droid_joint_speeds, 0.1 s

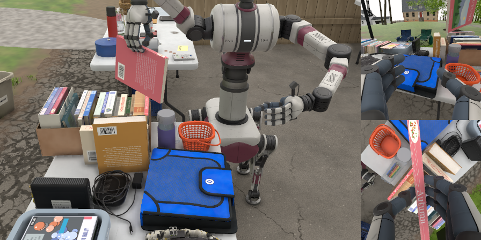R joints 170 41 22 66 -46 -87 43, 603 -485 442, 18 -1 -98, 71 -69 14, 11, tips 0 -16 144, 23 13 146, 0 13 146, -23 13 146. L joints 96 23 83 61 6 -38 -21, 754 -48 243, 23 -97 -9, -97 -22 -14, 59, tips 0 39 145, 23 -38 147, 0 -38 147, -23 -38 147. Torso joints 140. Camera 1839 -406 838, -87 5 -49, 5 100 0

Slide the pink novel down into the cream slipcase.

[0.04, 0.67, 0.54, 0.09, -0.95, -0.31, 0.45, 1.00, 0.000, 0.000, 0.000, 0.000, 0.000, 0.000, 0.000, 0.000, 0.000, 0.000, 0.000, 0.000, 0.02, -0.01, 0.00, 0.00, 0.00, 0.01, 0.01, 0.52, 0.000, 0.000, 0.000, 0.000, 0.000, 0.000, 0.000, 0.000, 0.000, 0.000, 0.000, 0.000, -0.005]
